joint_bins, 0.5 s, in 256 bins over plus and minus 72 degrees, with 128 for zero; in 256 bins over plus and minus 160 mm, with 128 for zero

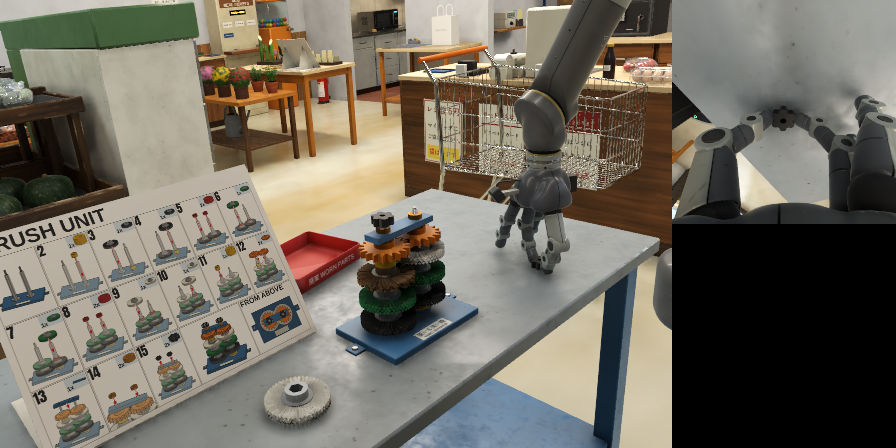R joints 12 28 9 124 -18 33 14, 495 -26 825, 0 0 -100, 95 -31 0, 28, tips 0 -28 175, 30 100 175, 0 24 178, -30 103 173. Torso joints 719. Base. Camera -225 771 1306, 83 -43 -35, -49 -87 -9

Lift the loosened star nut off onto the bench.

128 128 128 128 128 128 128 71 128 123 128 128 140 121 128 135 128 128 138 121 128 128 128 128
